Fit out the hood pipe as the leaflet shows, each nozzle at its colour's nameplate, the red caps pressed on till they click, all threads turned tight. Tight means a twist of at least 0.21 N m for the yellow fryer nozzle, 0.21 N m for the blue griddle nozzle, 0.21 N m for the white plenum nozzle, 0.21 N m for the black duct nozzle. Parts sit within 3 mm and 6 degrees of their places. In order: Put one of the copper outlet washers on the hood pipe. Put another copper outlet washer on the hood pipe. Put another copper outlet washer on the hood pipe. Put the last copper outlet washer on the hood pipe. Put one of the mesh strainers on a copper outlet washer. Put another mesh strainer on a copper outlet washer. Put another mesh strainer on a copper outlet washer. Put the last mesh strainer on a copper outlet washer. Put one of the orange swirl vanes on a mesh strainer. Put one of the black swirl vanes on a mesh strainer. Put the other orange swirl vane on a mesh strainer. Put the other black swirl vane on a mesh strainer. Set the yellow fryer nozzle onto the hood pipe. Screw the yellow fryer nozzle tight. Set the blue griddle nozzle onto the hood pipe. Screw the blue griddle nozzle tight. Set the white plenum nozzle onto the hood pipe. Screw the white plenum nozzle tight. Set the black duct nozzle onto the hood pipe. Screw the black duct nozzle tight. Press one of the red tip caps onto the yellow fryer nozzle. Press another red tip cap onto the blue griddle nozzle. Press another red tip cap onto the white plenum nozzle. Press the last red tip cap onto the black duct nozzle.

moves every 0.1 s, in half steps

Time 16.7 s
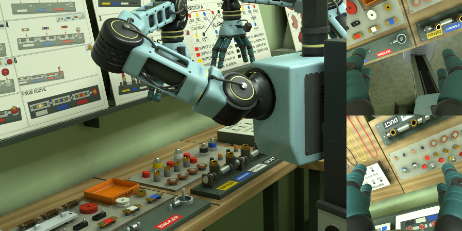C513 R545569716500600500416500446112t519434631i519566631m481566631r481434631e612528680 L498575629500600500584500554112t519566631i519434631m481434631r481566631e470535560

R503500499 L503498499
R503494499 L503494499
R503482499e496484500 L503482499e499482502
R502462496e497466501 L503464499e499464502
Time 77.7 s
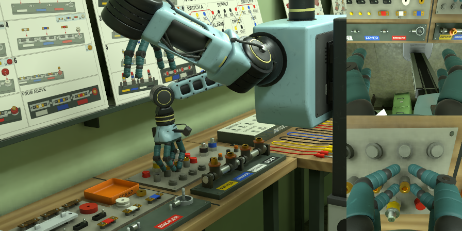C513 R492643678508599494441500419011t519487630i519514630m481517631r481485631e561568693 L484554603500600500560500580112t519566631i519434631m481434631r481566631e482514528

R503490499t500499501m500497500
R503480499m500496500
R503472499m500496500
R502456501m500496500r500503499e500476509
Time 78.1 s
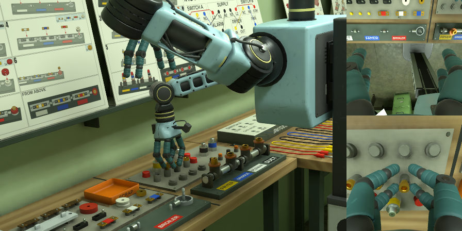C513 R492640678508599494441500419012t519486631i519514631m481516631r481484632e561567694 L484554603500600500560500580112t519566631i519434631m481434631r481566631e482514528

R503440499m500496500r500504499e501470512
R510418498m500495499e508462520
R522402495r500505498e519456529
R555412492e544462546
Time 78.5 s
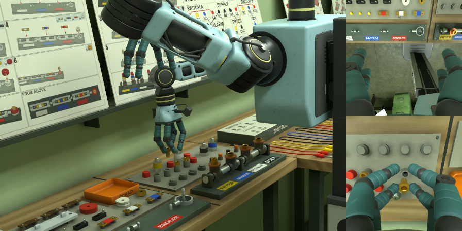C513 R494625678508600494441500419012t519486631i519514631m481516632r481484632e563561697 L484554603500600500560500580112t519566631i519434631m481434631r481566631e482514528

R589434486m500495498r500506498e566472557
R615462483
R626482479m500494497r500506498
R631494477
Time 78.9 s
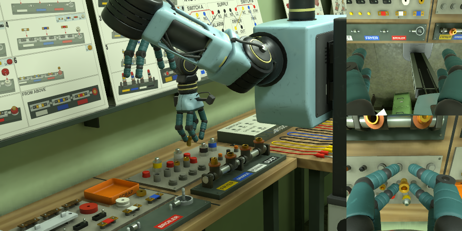C513 R510618675507600495441500419012t519486631i519514631m481515632r481484632e576557707 L484554603500600500560500580112t519566631i519434631m481434631r481566631e482514528

R631500477r500507498
R629504478m500494498
R621508479e586496524
R601518480m500493498r500508497
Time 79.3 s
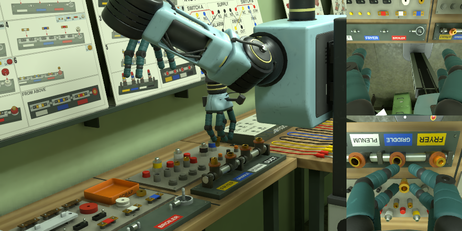C513 R534619671507600495441500419012t519486631i519514631m481515631r481484632e593557714 L484554603500600500560500580112t519566631i519434631m481434631r481566631e482514528

R572526484
R542524492
Rm500492497r500508497
hold
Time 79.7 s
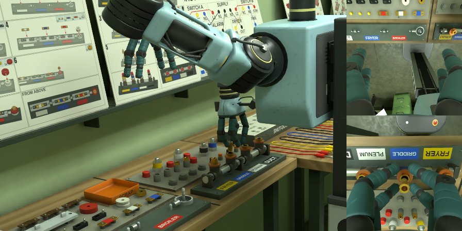C513 R541623670508600494441500419012t519486631i519514631m481516632r481485631e600558715 L484554603500600500560500580112t519566631i519434631m481434631r481566631e482514528

Rr500509497
hold
Rm500491497
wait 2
R501500498r500510497
Rm500490496
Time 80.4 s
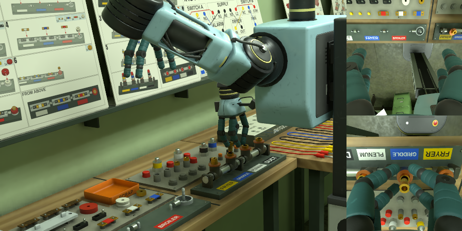C513 R541623670508599494441500419012t519486631i519514631m481516631r481485631e600558715 L484554603500600500560500580112t519566631i519434631m481434631r481566631e482514528

hold
R501500498
hold
Rm500490496r500511496
hold
R503500499m500489496
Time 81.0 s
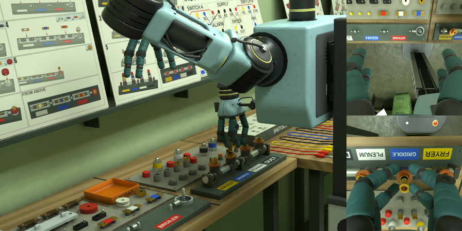C513 R541623670508599494441500419012t519486631i519514631m481515631r481485632e599558715 L484554603500600500560500580112t519566631i519434631m481434631r481566631e482514528

R503502499r500512496
R502506501
R500510500
R501512498r500512495
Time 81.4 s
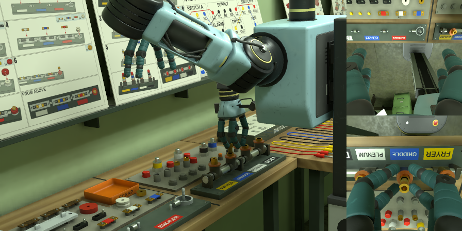C513 R540624670508599494441500419012t519486631i519514631m481515631r481485632e599558714 L484554603500600500560500580112t519566631i519434631m481434631r481566631e482514528

R503514499
R503514499r500513495
R503514499m500488496
R501512498
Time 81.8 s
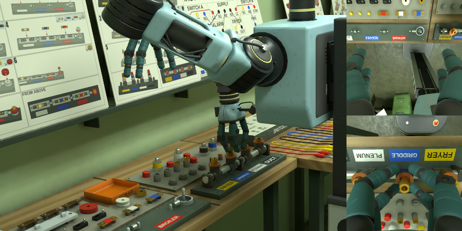C513 R541627670508599494441500419012t519486631i519514631m481515631r481485631e599560714 L484554603500600500560500580112t519566631i519434631m481434631r481566631e482514528

R501512498
R503512499r500513495
R503512499m500487496
hold
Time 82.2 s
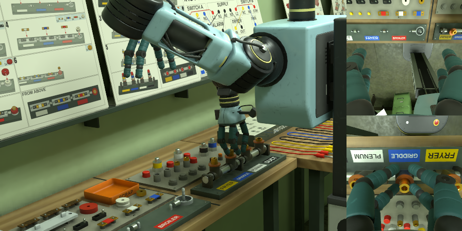C513 R541629670508599494441500419012t519486631i519514631m481515632r481485631e599560714 L484554603500600500560500580112t519566631i519434631m481434631r481566631e482514528

hold
Rm500487495
hold
Rr500514494
Rt500496500i500505500m500491495r500509495
Rt500492500i500509500m500496496r500504496
Ri500508500m500498496r500503496
